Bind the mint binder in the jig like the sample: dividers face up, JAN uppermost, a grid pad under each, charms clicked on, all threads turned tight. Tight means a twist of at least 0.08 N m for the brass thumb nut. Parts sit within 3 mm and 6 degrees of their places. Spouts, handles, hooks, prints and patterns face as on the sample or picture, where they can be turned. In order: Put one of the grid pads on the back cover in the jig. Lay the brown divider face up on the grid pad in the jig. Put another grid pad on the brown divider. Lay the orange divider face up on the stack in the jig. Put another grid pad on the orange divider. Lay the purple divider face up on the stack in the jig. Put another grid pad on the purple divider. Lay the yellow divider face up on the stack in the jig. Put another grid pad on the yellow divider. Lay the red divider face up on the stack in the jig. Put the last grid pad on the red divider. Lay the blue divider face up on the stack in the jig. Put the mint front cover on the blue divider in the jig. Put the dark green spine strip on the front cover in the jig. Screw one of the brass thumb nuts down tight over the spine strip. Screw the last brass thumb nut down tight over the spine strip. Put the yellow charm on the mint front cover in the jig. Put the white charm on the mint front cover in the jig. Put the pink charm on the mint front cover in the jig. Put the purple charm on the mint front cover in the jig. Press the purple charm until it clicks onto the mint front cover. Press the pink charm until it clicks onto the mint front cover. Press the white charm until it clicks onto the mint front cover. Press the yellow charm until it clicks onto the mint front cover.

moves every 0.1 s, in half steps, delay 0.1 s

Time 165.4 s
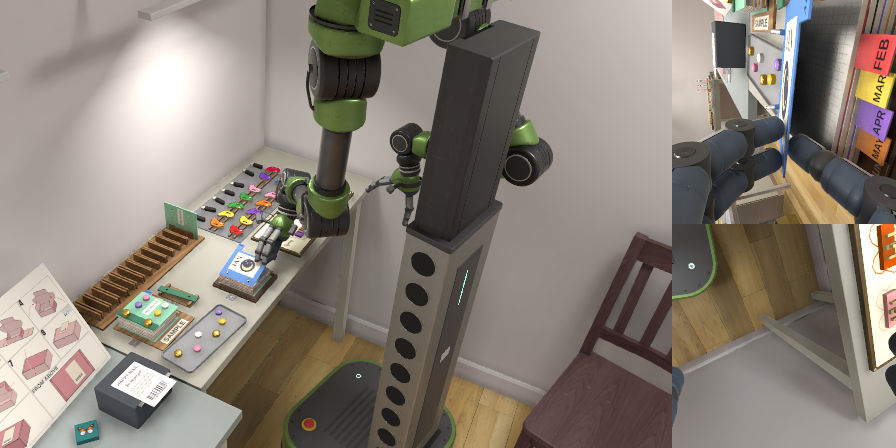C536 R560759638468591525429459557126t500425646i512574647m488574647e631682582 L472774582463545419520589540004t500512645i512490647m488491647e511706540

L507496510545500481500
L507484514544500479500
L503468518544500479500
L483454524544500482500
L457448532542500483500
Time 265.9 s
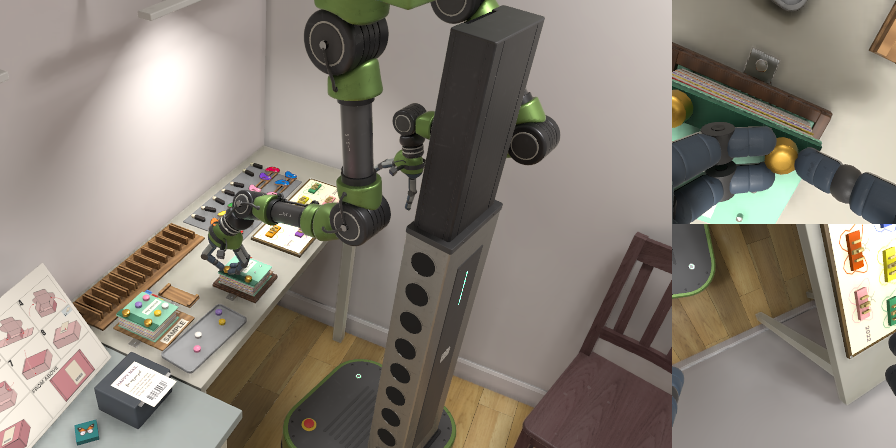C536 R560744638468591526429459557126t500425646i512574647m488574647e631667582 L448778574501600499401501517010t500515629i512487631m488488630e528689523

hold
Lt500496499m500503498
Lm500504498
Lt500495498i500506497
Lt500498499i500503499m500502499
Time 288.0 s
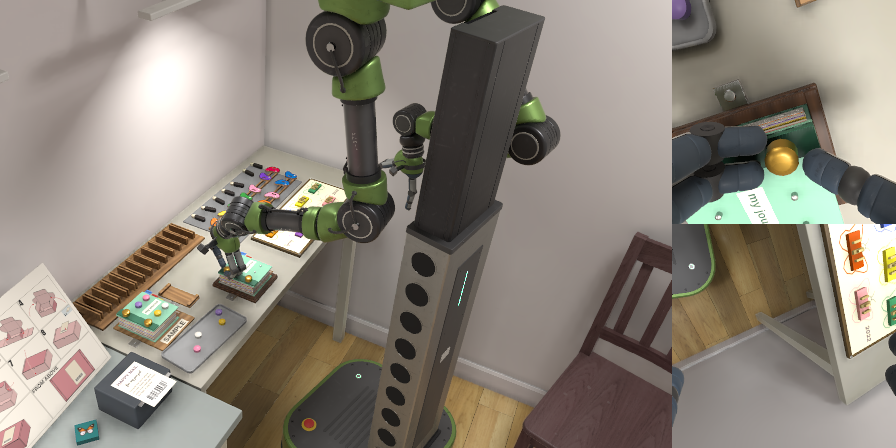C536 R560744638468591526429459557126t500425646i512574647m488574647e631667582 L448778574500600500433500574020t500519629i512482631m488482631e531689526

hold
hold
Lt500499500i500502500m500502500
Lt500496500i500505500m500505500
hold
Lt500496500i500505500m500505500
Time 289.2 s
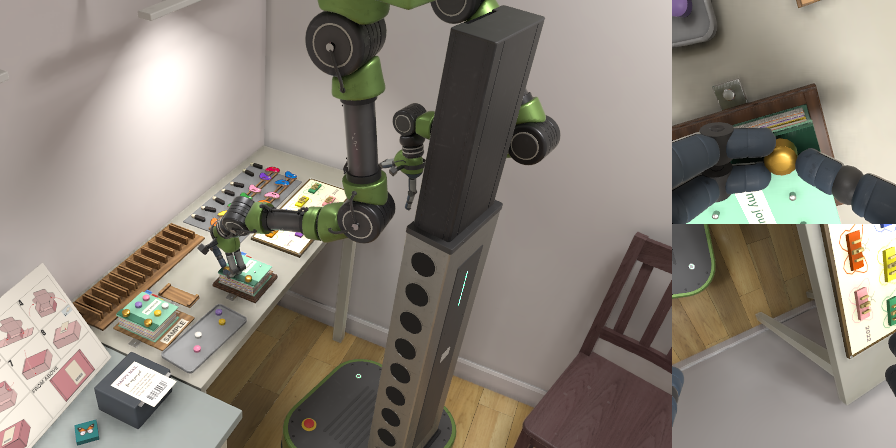C536 R560744638468591526429459557126t500425646i512574647m488574647e631667582 L448778574500600500438500578011t500515628i512487629m488486630e531689526

L501500502500608500500t500497499
L501502502500630500500t500497499m500503499
L501500502503640501500
L501500502503644501500
L501500502502644499500t500496498i500503499m500504498
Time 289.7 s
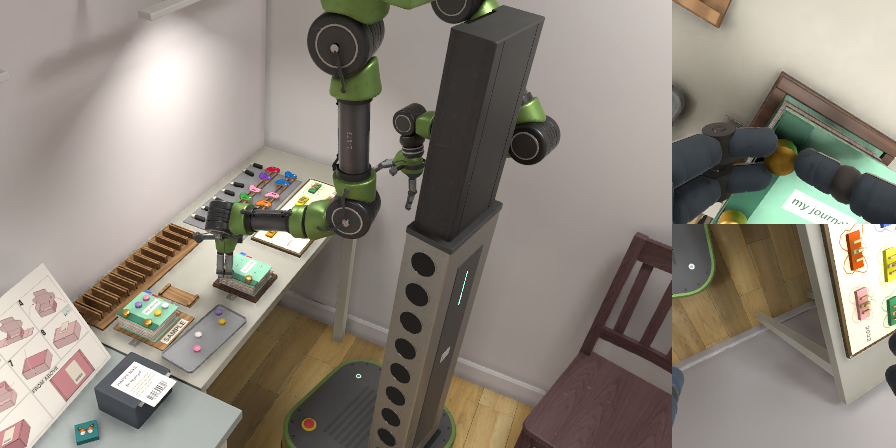C536 R560744638468591526429459557126t500425646i512574647m488574647e631667582 L449778574499600499519501598010t500514628i512488630m488486630e522691532

L502500499502644499500
L502500499499644498500
L502500499499644498500t500496498
L501500497499644498500
L501500497499644498500
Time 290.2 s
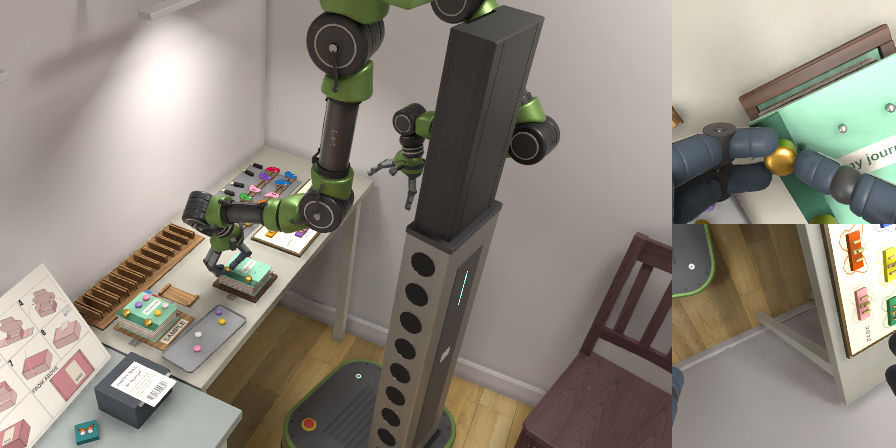C536 R560744638468591526429459557126t500425646i512574647m488574647e631667582 L449778574499600501589501545010t500514628i512488630m488486630e510691536

L501502497497642499500
L501502497497642499500
L501500497497644499500
L499500498497644499500
L499500498497644499500
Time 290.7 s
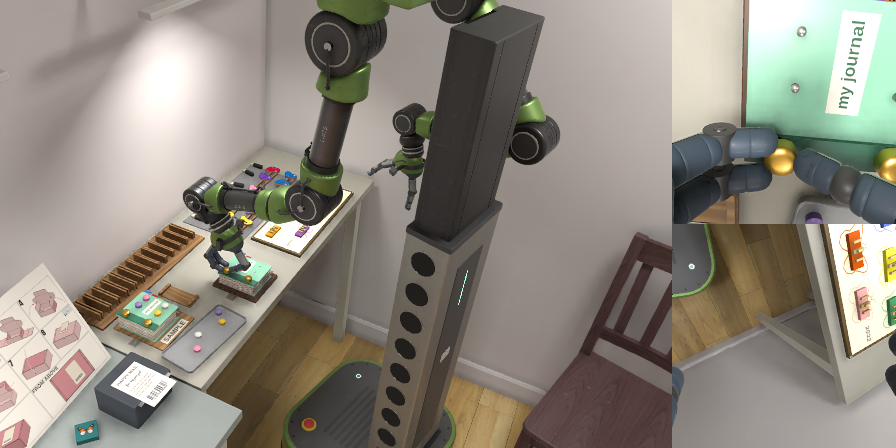C536 R560744638468591526429459557126t500425646i512574647m488574647e631667582 L449778574499600501586501448010t500514628i512488630m488486630e503691540

L499500498497644499500
L499502498498644501500
L497502499498644501500
L497502499498644501500
L497502499498644501500
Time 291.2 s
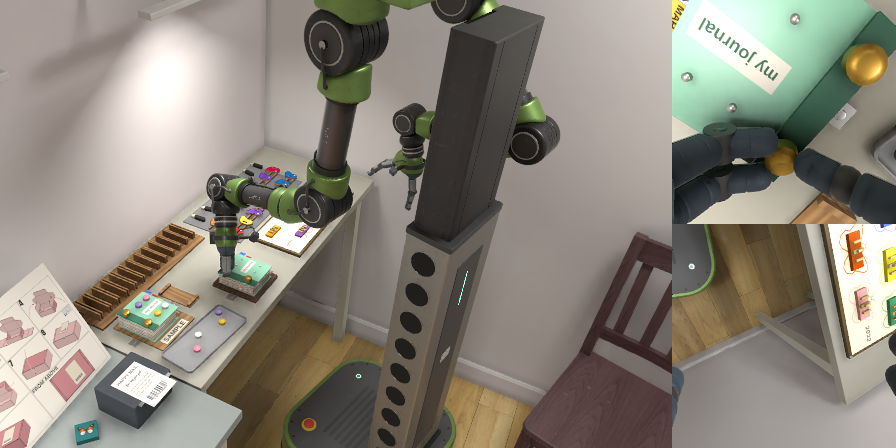C536 R560744638468591526429459557126t500425646i512574647m488574647e631667582 L449778573500600501491501400010t500514628i512488630m488487630e510691537

L496502501498644501500
L496502501499646503500
L497502502499646503500
L497502502501646502500
L499502503501644502500
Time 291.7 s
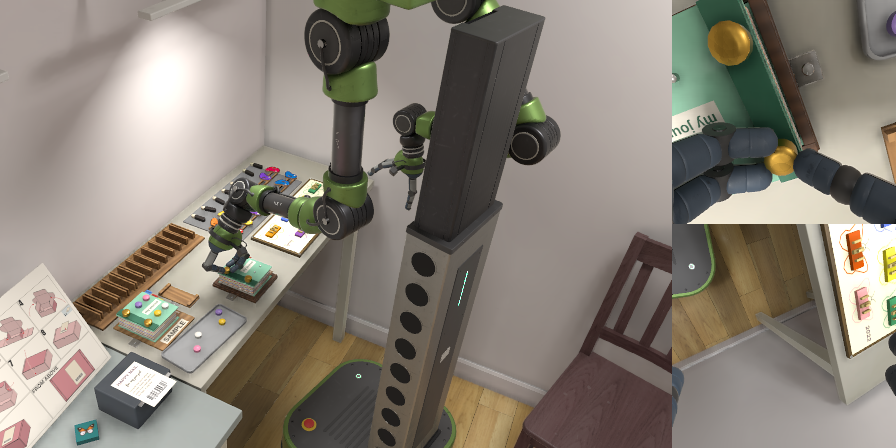C536 R560744638468591526429459557126t500425646i512574647m488574647e631667582 L448778573501600500416501446010t500514628i512488630m488487630e519691529

L499502503502630503500
L499500503502608503500
L498500501502574503500
L498500501502540503500
hold
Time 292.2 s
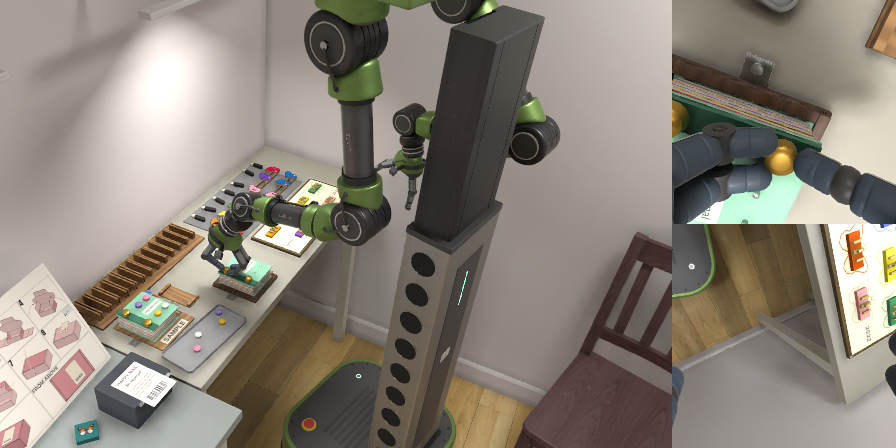C536 R560744638468591526429459557126t500425646i512574647m488574647e631667582 L448778574501600499403501523010t500514628i512488630m488486630e529689523

hold
L498502501503502501500m500504499
Lt500498500i500502499m500503500
Lt500498499m500503499
Lt500497499i500503499
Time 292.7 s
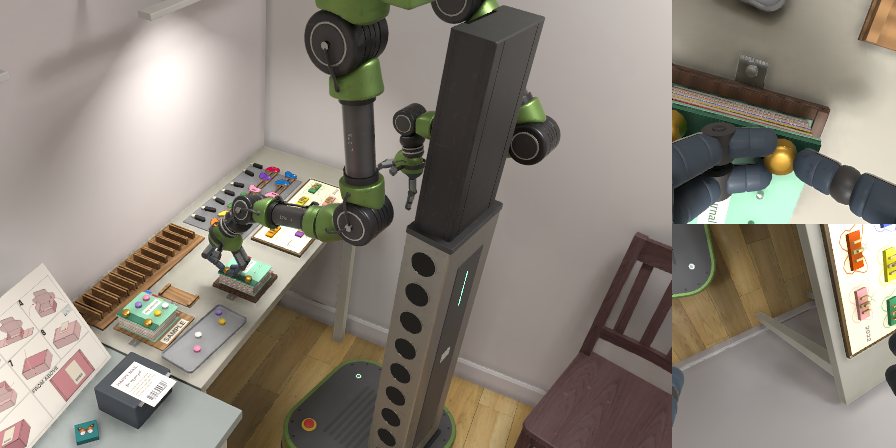C536 R560744638468591526429459557126t500425646i512574647m488574647e631667582 L448778574500600500403500526010t500514628i512488630m488486630e530689523

Lt500498499i500502499m500502499
Lt500499500i500501500m500501500
Lt500501500i500499500m500499500
Lt500503500i500497500m500497500
Lt500504500i500496500m500496500
hold
Lt500501500
Lt500501500i500498500
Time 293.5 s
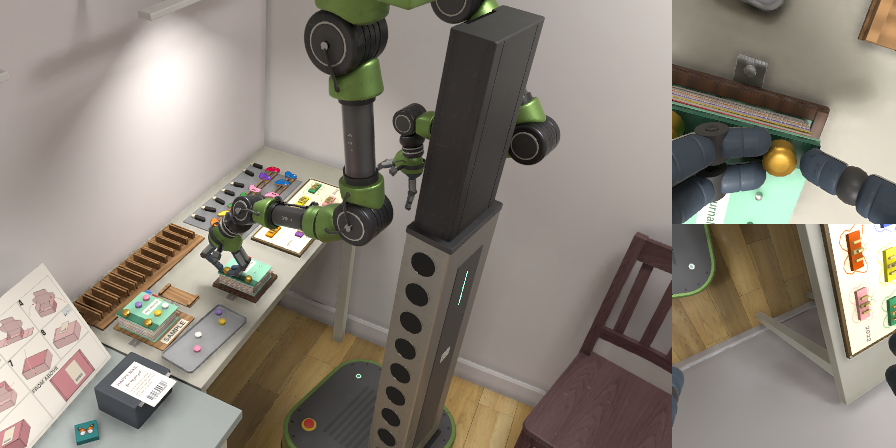C536 R560744638468591526429459557126t500425646i512574647m488574647e631667582 L448778574500600500403500526018t500518628i512484630m488482631e530689523

L500498500500492500500t500501501
L500498500500472500500i500498501
L500498500500446500500t500501501
L502500499500414500500
L499500498500390500500
L499498498498374501500
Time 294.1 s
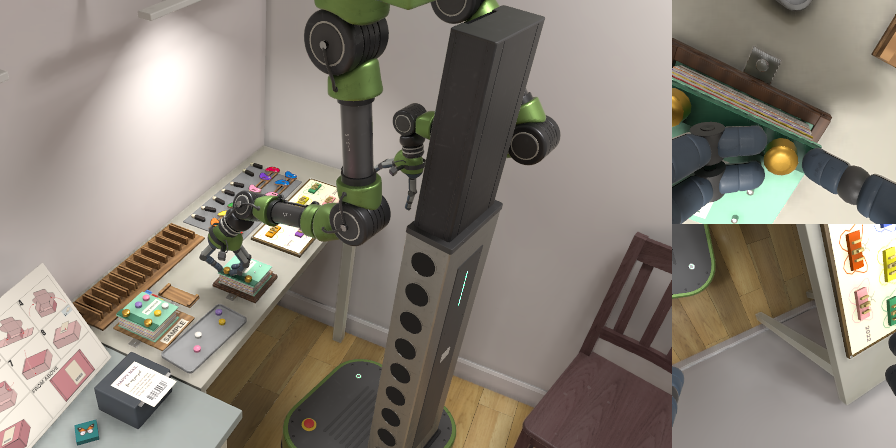C536 R560744638468591526429459557126t500425646i512574647m488574647e631667582 L449778573501600500400501493020t500519629i512482631m488482631e526690524

L497498499498368501500
L500498500498368501500
L500498500498368501500
L500498500500368500500
L502498499499366498500
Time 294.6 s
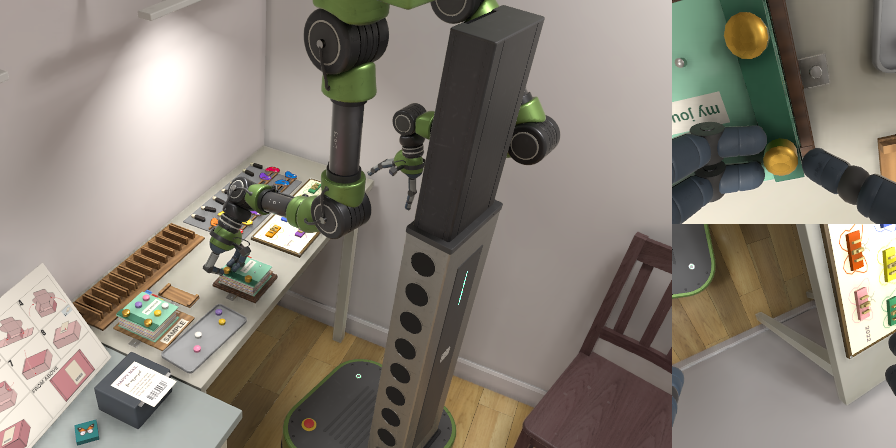C536 R560744638468591526429459557126t500425646i512574647m488574647e631667582 L448778573500600501445500416020t500519629i512482631m488482631e515691533

L502498499499366498500
L502498499499368498500
L502498499499368498500
L502500499499368498500
L502500499499368498500
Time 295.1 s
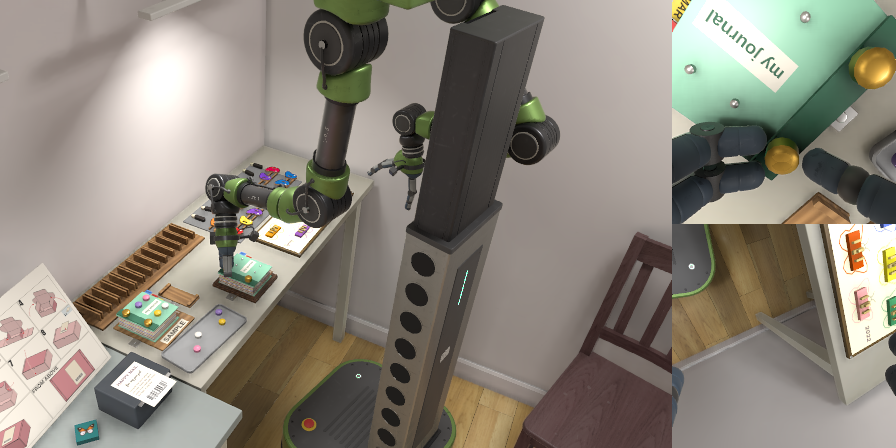C536 R560744638468591526429459557126t500425646i512574647m488574647e631667582 L449778573499600501527501404020t500519629i512482631m488482631e507691539

L502498499501368497500
L503498498501368497500
L503498501501374497500
L503498501499390498500
L503498501499414498500
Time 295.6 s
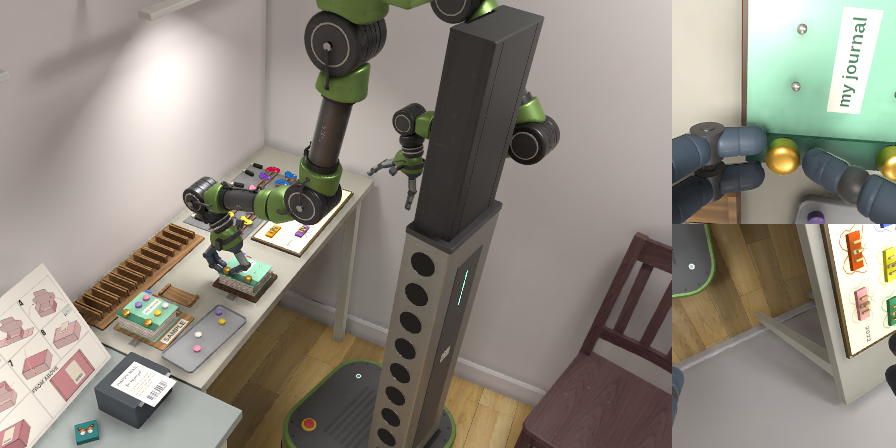C536 R560744638468591526429459557126t500425646i512574647m488574647e631667582 L449778574500600500596500472020t500519629i512482631m488482631e503691540

L500498500500446500500
hold
hold
hold
hold
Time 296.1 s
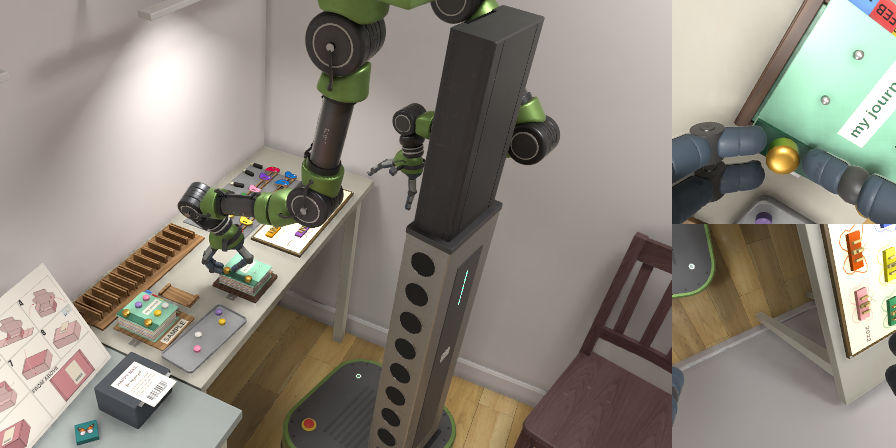C536 R560744638468591526429459557126t500425646i512574647m488574647e631667582 L449778574500600500600500503020t500519629i512482631m488482631e504691539

Lt500499500i500502500m500502500
Lt500495500i500505500m500505500
hold
Lt500495500i500505500m500505500
Lt500500499i500500499m500500499
Lt500497497i500502498m500502498
Lt500494495i500504497m500504497
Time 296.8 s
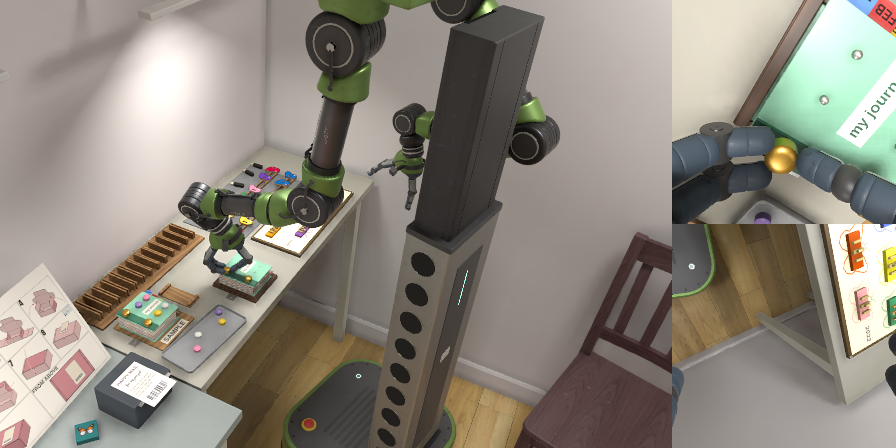C536 R560744638468591526429459557126t500425646i512574647m488574647e631667582 L449778574500600500600500502012t500516629i512486630m488486630e504691539

Lt500493495
Lt500493497i500505498m500506498
L502500499500516500500
L502500499500540500500
L502500499500572500500m500506497
L500500500500600500500t500494497i500506497m500506497
L499500498500618500500
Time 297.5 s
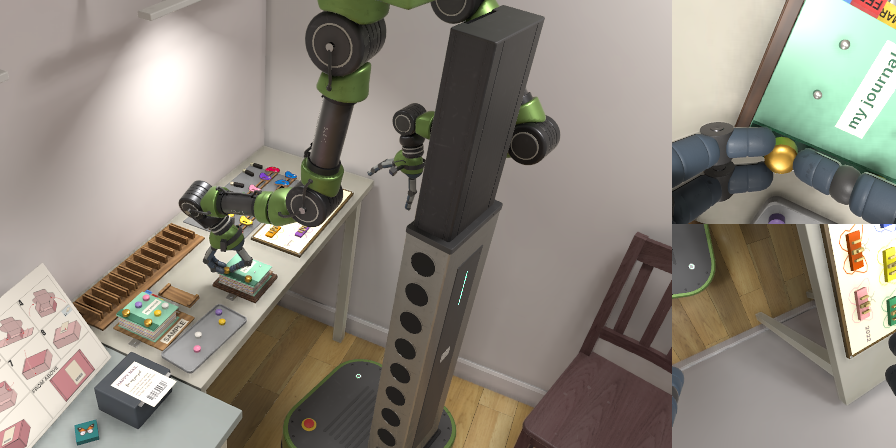C536 R560744638468591526429459557126t500425646i512574647m488574647e631667582 L449778573499600500599501484010t500514628i512487630m488487630e503691540

L499500498499628498500
L499500498497632499500
L499500498497632499500
L499502498498632501500
L499502498500632500500
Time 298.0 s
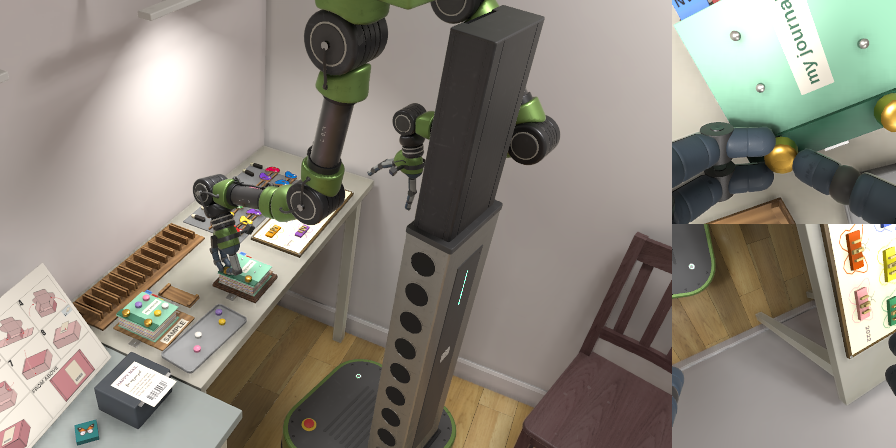C536 R560744638468591526429459557126t500425646i512574647m488574647e631667582 L449778573500600501551501414010t500514628i512487630m488487630e505691541

L499502498498634501500
L499502498498634501500
L499502498498634501500
L498502501498634501500
L498502501498634501500
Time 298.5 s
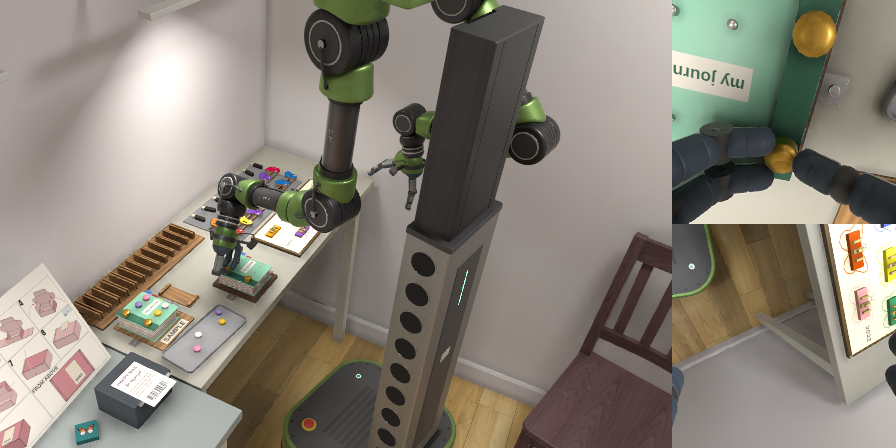C536 R560744638468591526429459557126t500425646i512574647m488574647e631667582 L448778573500600501452501412009t500513627i512486630m488487630e516691532

L498502501500632500500
L500502500501632502500t500495499i500507497
L500502500501632502500
L500502500501620502500
L500502500501600502500
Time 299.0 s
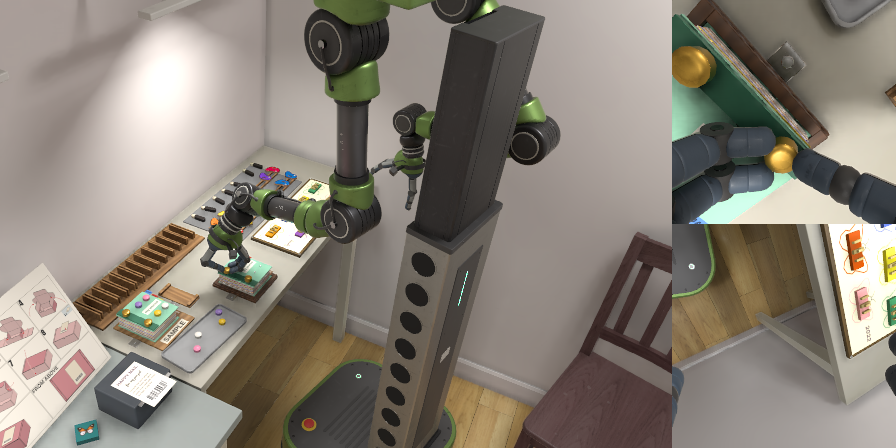C536 R560744638468591526429459557126t500425646i512574647m488574647e631667582 L448778574501600500402501478010t500514628i512487630m488487630e524690524

L498502501502568503500
L498502501502538503500
Li500507496m500507496
hold
hold
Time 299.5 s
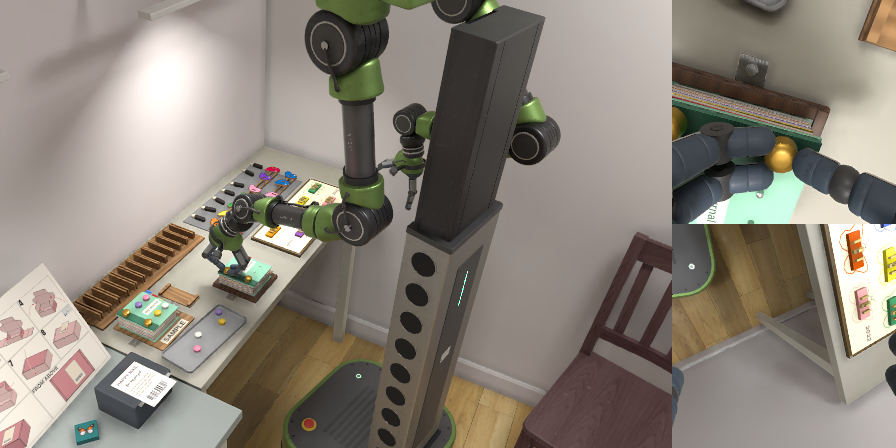C536 R560744638468591526429459557126t500425646i512574647m488574647e631667582 L448778574499600499403500526009t500513628i512486631m488487630e529689523

hold
Lt500497499i500505497m500504497
Lt500499500i500501500m500501500
Lt500501500i500499500m500499500
L500502500t500503500i500498500m500498500
L500502500t500504500i500496500m500496500
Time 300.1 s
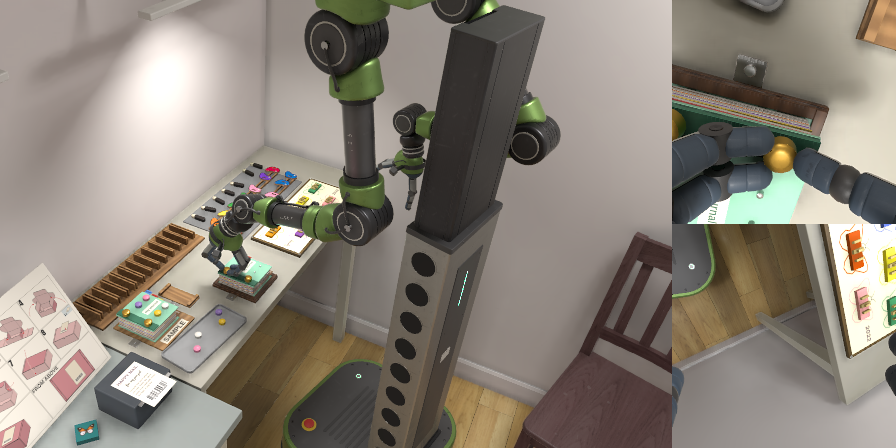C536 R560744638468591526429459557126t500425646i512574647m488574647e631667582 L448778574499600499404499526011t500514628i512486631m488486631e529689523

hold
Lm500497500
Lt500501500m500498500
L500500500502492499500t500501501i500499500
L500500500502472499500t500501501
L500498500502446499500t500501501
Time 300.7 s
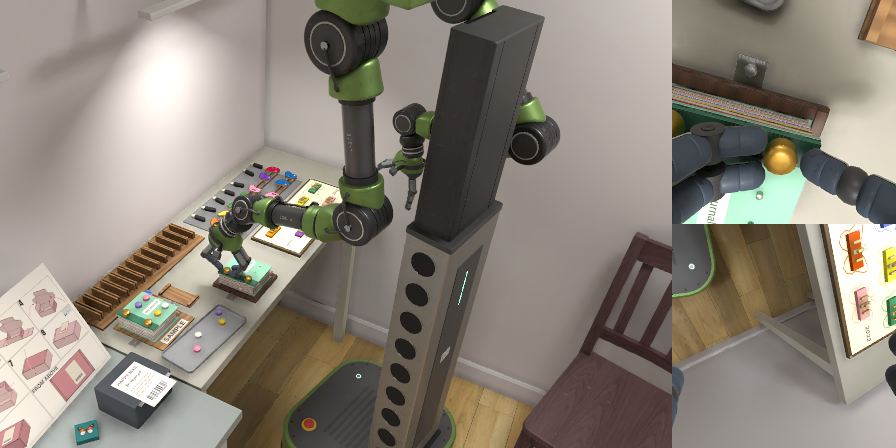C536 R560744638468591526429459557126t500425646i512574647m488574647e631667582 L448778574500600500403500523019t500518629i512482631m488482631e529689523

L500498500500416500500
L499498498498392501500t500501500
L499498498498378501500
L497498499499372503500
L499498498498372501500
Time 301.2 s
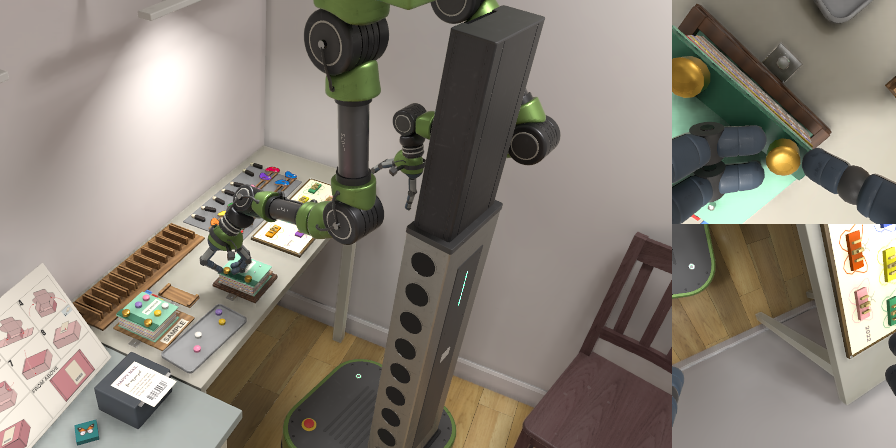C536 R560744638468591526429459557126t500425646i512574647m488574647e631667582 L449778573501600500405501468021t500519629i512482631m488482631e524690525

L500498500498370501500
L502498499499370498500
L502500499499370498500
L502500499499372498500
L502498499499372498500
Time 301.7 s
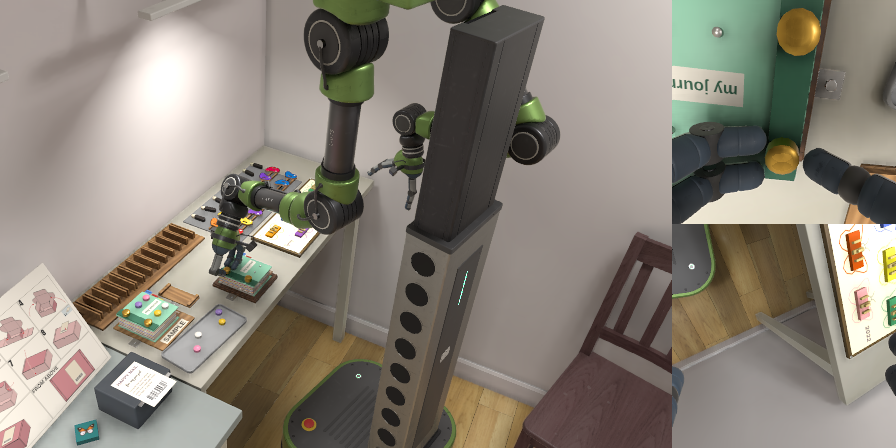C536 R560744638468591526429459557126t500425646i512574647m488574647e631667582 L448778573500600501467501405021t500520629i512481631m488482631e513691534

L502498499499372498500
L503498498499372498500
L502498499499372498500
L502498499499376498500
L502498499499392498500
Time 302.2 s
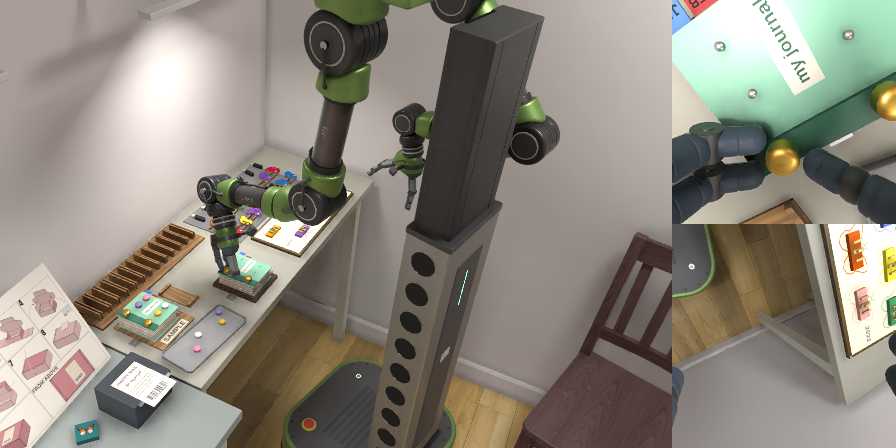C536 R560744638468591526429459557126t500425646i512574647m488574647e631667582 L449778574499600501555501416021t500520629i512481631m488482631e505691541

L502498499499416498500
L502498499499448498500
hold
hold
hold
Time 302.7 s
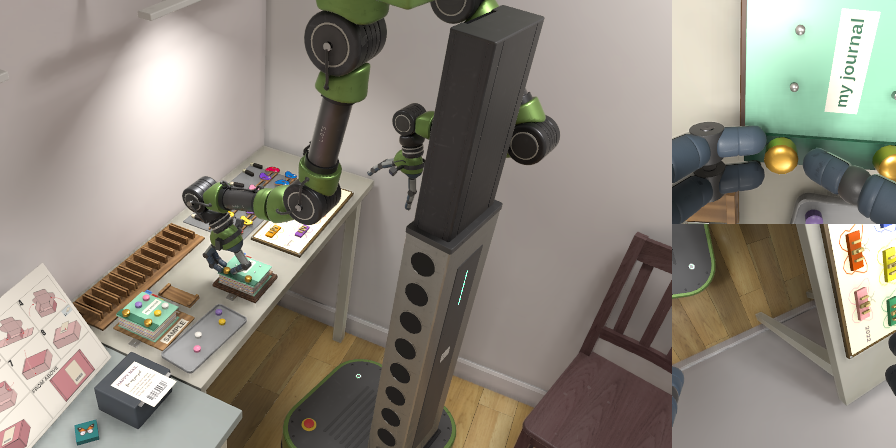C536 R560744638468591526429459557126t500425646i512574647m488574647e631667582 L449778573500600499591500458021t500520629i512481631m488482631e502691541

hold
Lt500499500i500502500m500502500
Lt500495500i500505500m500505500
Li500505500
Lt500495500i500505500m500505500
Lt500499499i500502499m500502499
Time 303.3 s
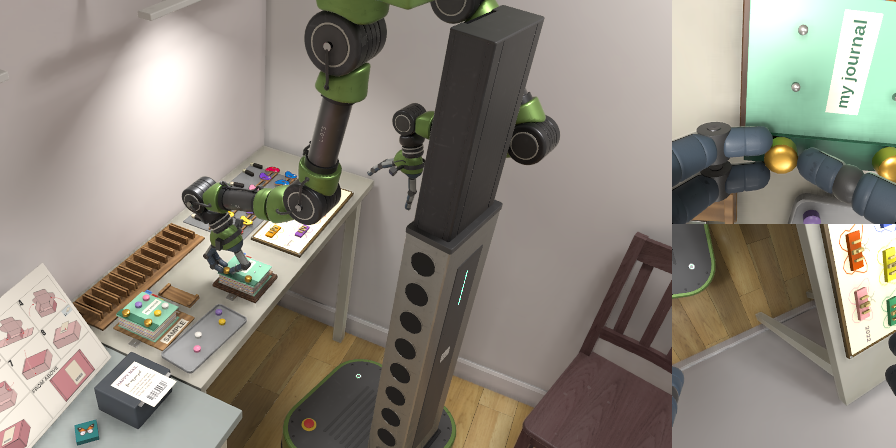C536 R560744638468591526429459557126t500425646i512574647m488574647e631667582 L449778573500600499591500458013t500516629i512485631m488486631e502691541

Lt500495497i500504498m500504498
Lt500492494i500506496m500506496
L500500500501516502500t500491494i500506496m500507496
L500500500501538502500i500507496m500508496
L500500500501570502500t500494498i500507497
L500500500500598500500
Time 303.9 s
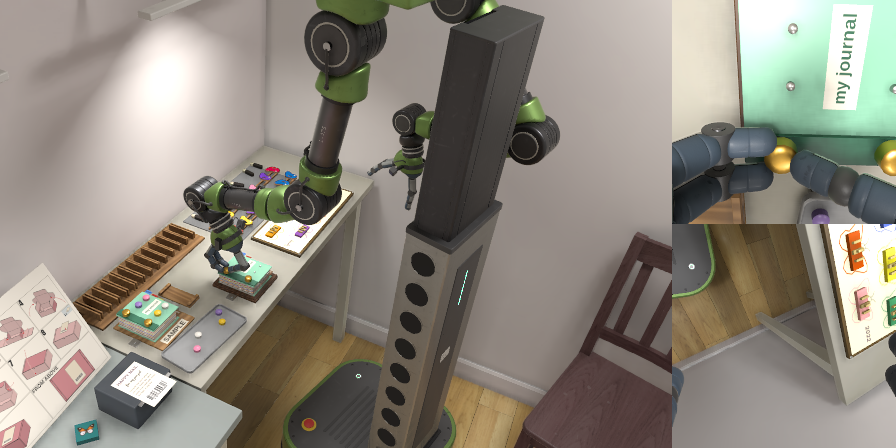C536 R560744638468591526429459557126t500425646i512574647m488574647e631667582 L449778573500600500585500448008t500512626i512487630m488487630e503691541

L499502498500616500500t500497501i500505498m500506497
L499502498499626498500t500500502i500503499m500504498
L499502498498628501500t500501502i500502498m500503498
L499502498498630501500
L497504499498630501500
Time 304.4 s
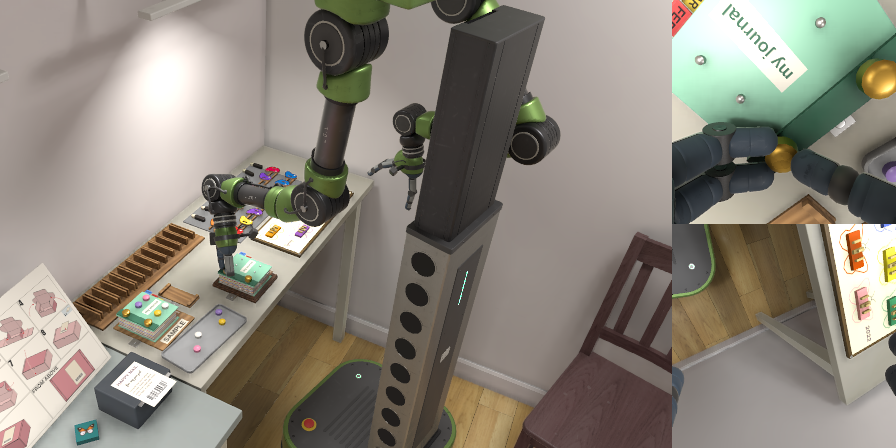C536 R560744638468591526429459557126t500425646i512574647m488574647e631667582 L449778573500600501511501401008t500513627i512488630m488488630e508691539

L497504499498630501500i500502499
L497504499498630501500
L497504499500630500500
L498504501500632500500
L498504501500630500500
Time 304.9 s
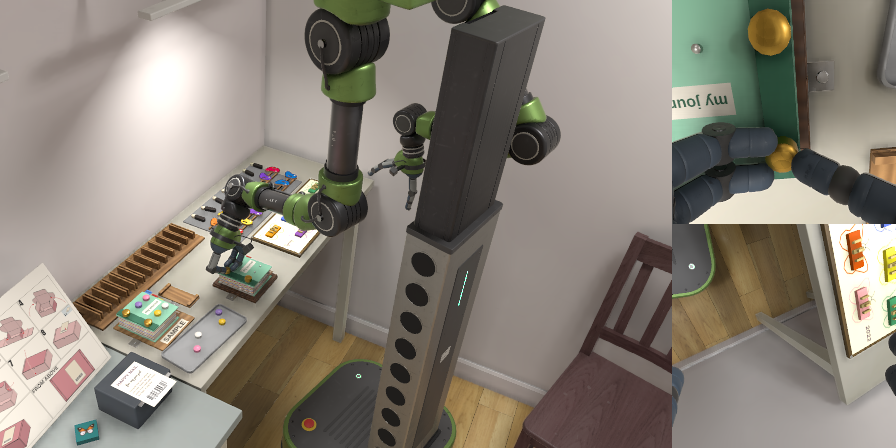C536 R561744638468591526429459557126t500425646i512574647m488574647e631667582 L448778573501600500428501431008t500513627i512488630m488488630e518691530

L498504501501630502500
L498504501501630502500
L499504503501618502500
L498504501501598502500
L498504501502568503500
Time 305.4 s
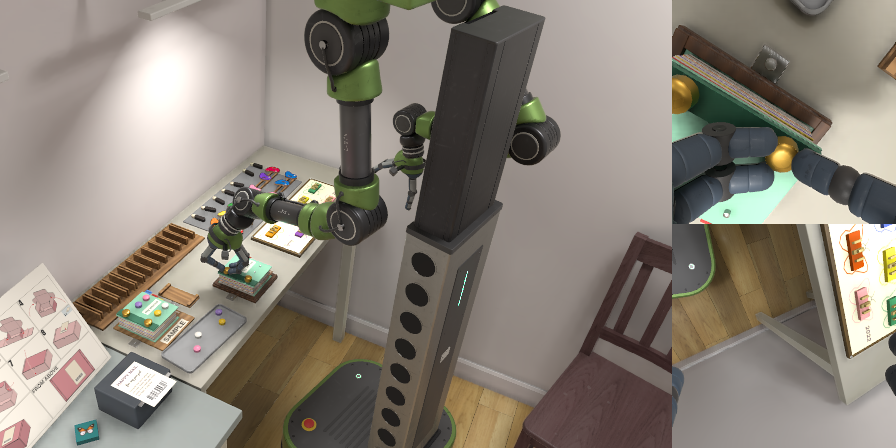C536 R560744638468591526429459557126t500425646i512574647m488574647e631667582 L448778574501600499400501509008t500513627i512488630m488488630e528689523

hold
hold
hold
Lt500499501i500504498m500503498
hold
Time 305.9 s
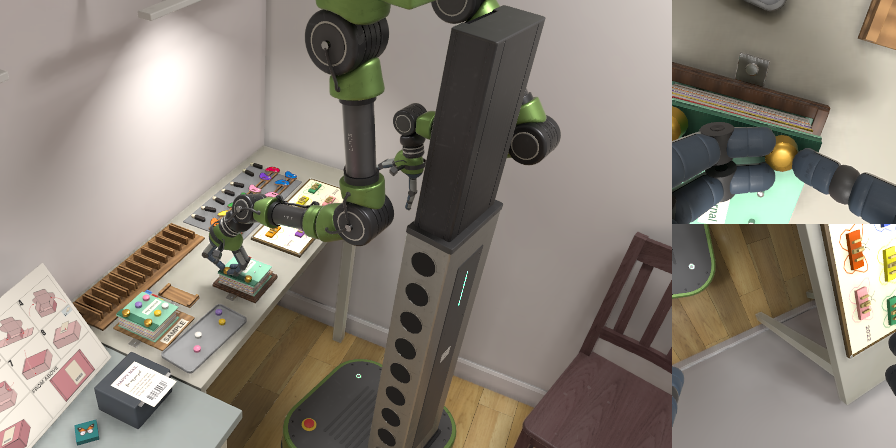C536 R561744638468591526429459557126t500425646i512574647m488574647e631667582 L448778574499600500403500525009t500513628i512487630m488488630e530689523

Lt500499500i500503498m500502498
Li500501500m500501500
Lt500501500i500499500m500499500
Lt500503500i500498500m500497500
Lt500505500i500496500m500496500
hold
Lt500503500m500497500
Lt500501500m500498500
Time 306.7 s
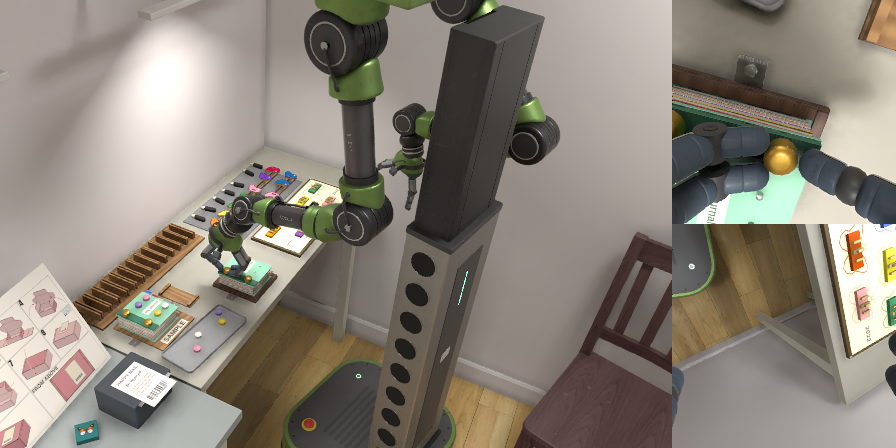C536 R560744638468591526429459557126t500425646i512574647m488574647e631667582 L448778574500600500403500525018t500518628i512482630m488484630e530689523

L500498500500494500500t500501501i500499500m500498500
L500498500500474500500
L500498500500446500500t500501501
L500500500500416500500t500501501
L499500498500392500500
L499500498500378500500
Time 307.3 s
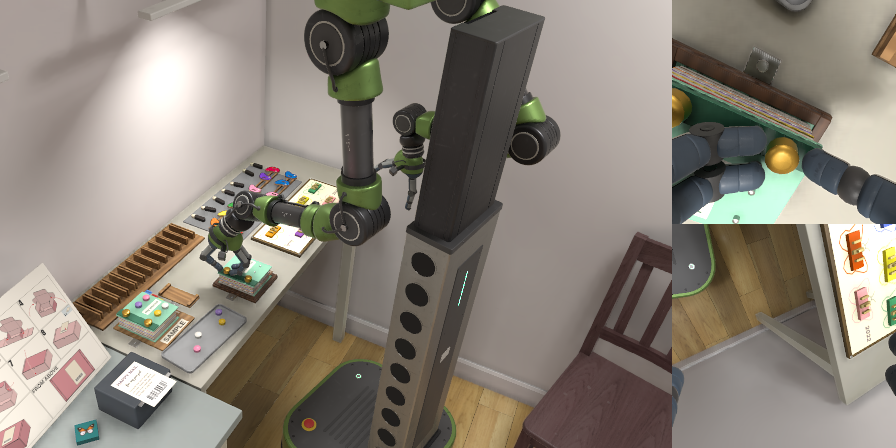C536 R560744638468591526429459557126t500425646i512574647m488574647e631667582 L449778574501600500400501494020t500519629i512482630m488482630e526690524

L497498499499372503500
L500498500498370501500
L500498500498370501500
L502498499499370498500
L502498499499372498500
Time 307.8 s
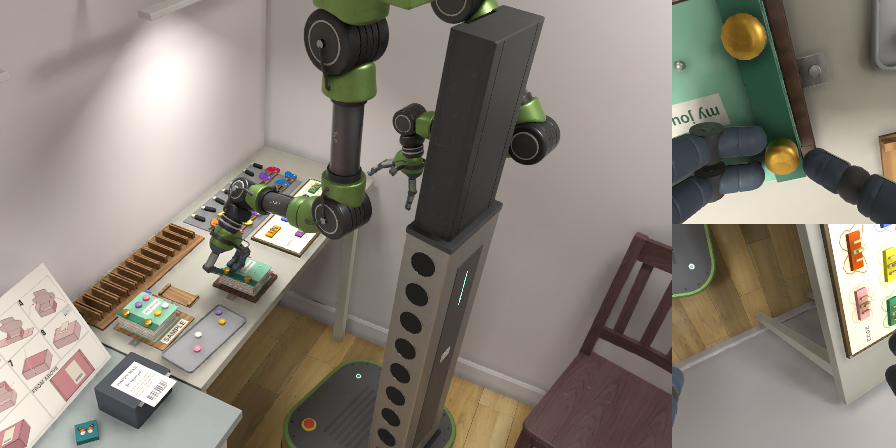C536 R560744638468591526429459557126t500425646i512574647m488574647e631667582 L448778573500600501436501424020t500519629i512482630m488482630e517691530

L502498499499372498500
L502498499499372498500
L502498499499370498500
L502498499499370498500
L502498499499372498500
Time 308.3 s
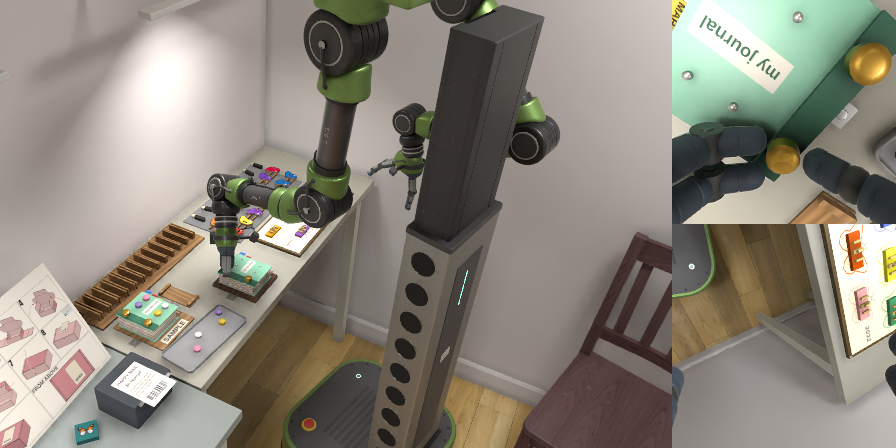C536 R560744638468591526429459557126t500425646i512574647m488574647e631667582 L449778574499600501530501405020t500519629i512482630m488482630e506691540

L502498499499378498500
L502500499499394498500
L502498499499416498500
L502498499501448497500
hold
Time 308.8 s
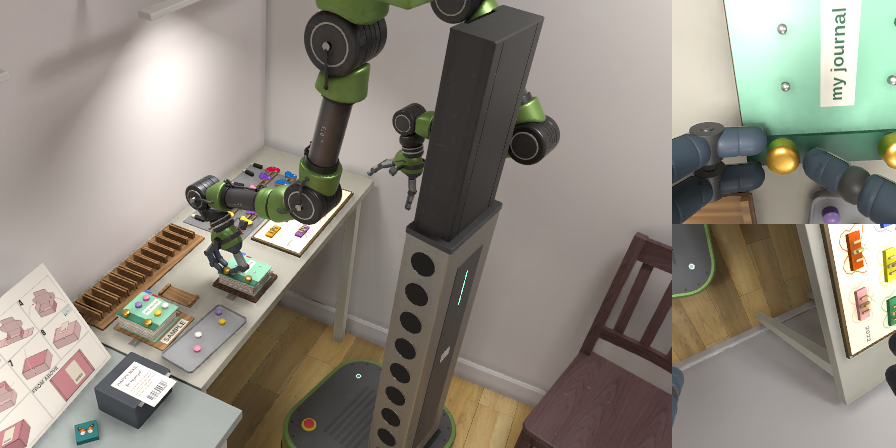C536 R560744638468591526429459557126t500425646i512574647m488574647e631667582 L449778574499600500586500448020t500519629i512482630m488482630e502691541

hold
hold
hold
Lt500498500i500501500m500501500
Lt500495500i500505500m500504500
hold
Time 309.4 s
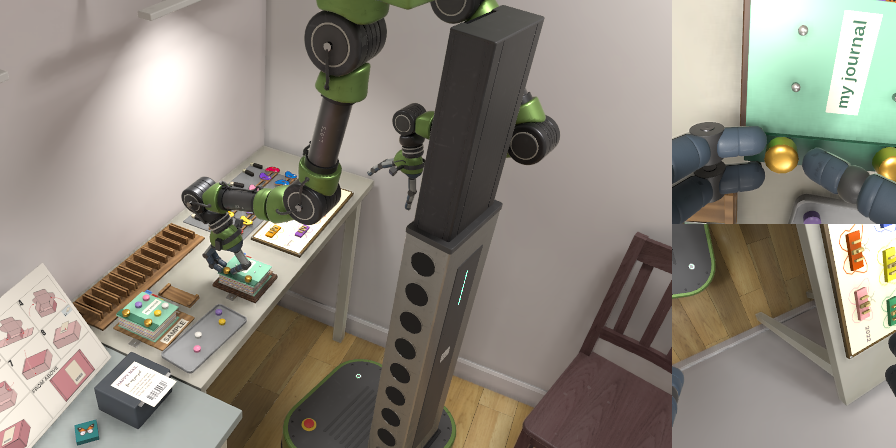C536 R560744638468591526429459557126t500425646i512574647m488574647e631667582 L449778573500600500591500458018t500518629i512483630m488483630e502691541

Lt500495500i500505500m500504500
Lt500499499i500500499m500499500
Lt500496497i500501499m500502499
Lt500493494i500504497m500504497
Lt500491494i500506497m500506497
L500500500i500507497m500507497
L500500500498516501500t500494498
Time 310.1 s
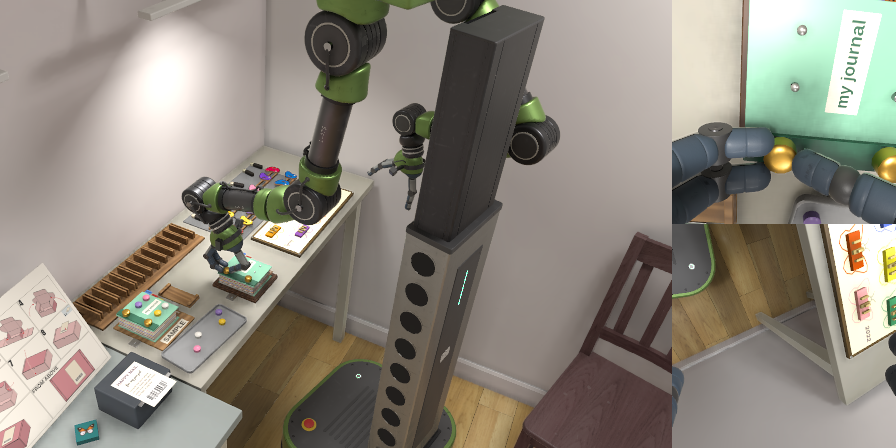C536 R560744638468591526429459557126t500425646i512574647m488574647e631667582 L449778573500600500591500458009t500512626i512486630m488486630e502691541

L500502500499538503500i500505497m500506497
L499502498501570502500t500495499i500505498m500507497
L499504498500598500500t500494498i500505498
L499504498500616500500
L497504499500626500500
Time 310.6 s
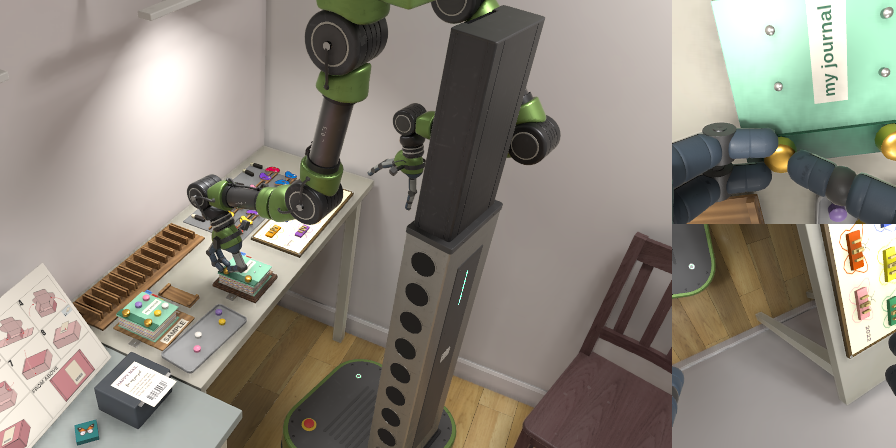C536 R560744638468591526429459557126t500425646i512574647m488574647e631667582 L449778573500600500568501426006t500511626i512488629m488486630e504691541

L497504499500630500500
L497506499498632501500
L497506499498632501500
L500506500498634501500t500494498i500508496
L500506500498634501500
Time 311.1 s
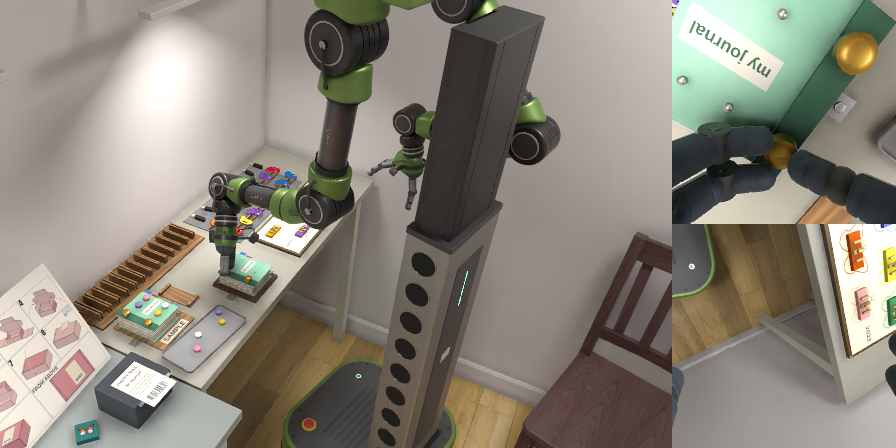C536 R560744638468591526429459557126t500425646i512574647m488574647e631667582 L448778573500600501494501400007t500511626i512485631m488489630e510691537

L502506499498634501500i500510495m500501499
L503506501498632501500m500499500
L503506501498632501500m500498501
L504504499498632501500t500496499m500496502
L504506499499632503500i500510495m500496503
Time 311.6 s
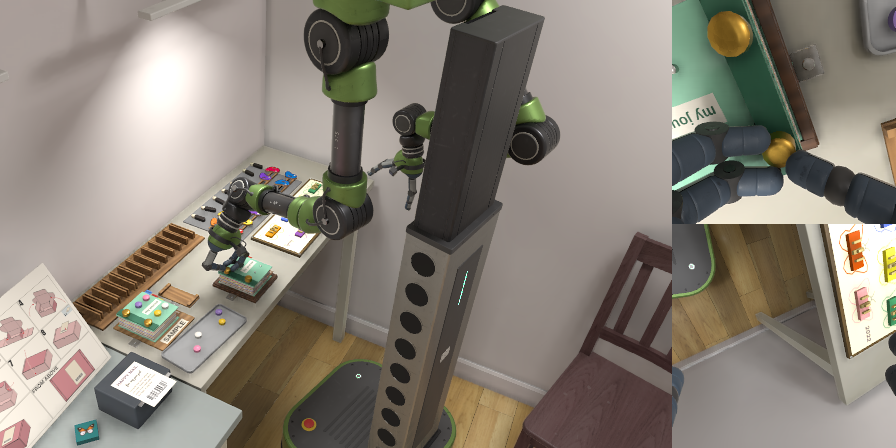C536 R560744638468591526429459557126t500425646i512574647m488574647e631667582 L448778574501600501417501445004t500510625i512484631m488493627e520691528

L503506498499618503500t500497500i500511494
L503506498499600503500i500509496m500494504
L502504496499570503500
Lt500498500m500493504
hold
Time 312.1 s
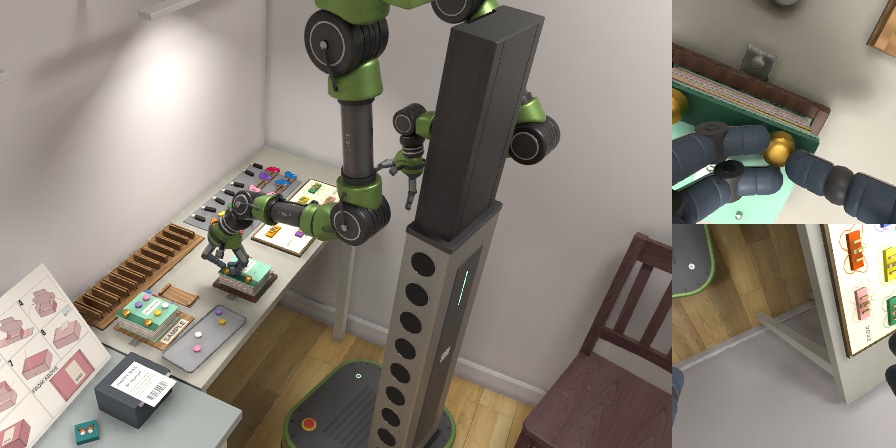C536 R560744638468591526429459557126t500425646i512574647m488574647e631667582 L448778574500600500402500521005t500510626i512484632m488491629e529689523

Lt500499500i500508495
Lt500499501i500507497m500499500
L501506497500502500500t500500501
Li500506497
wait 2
Lt500504502i500503498m500496501
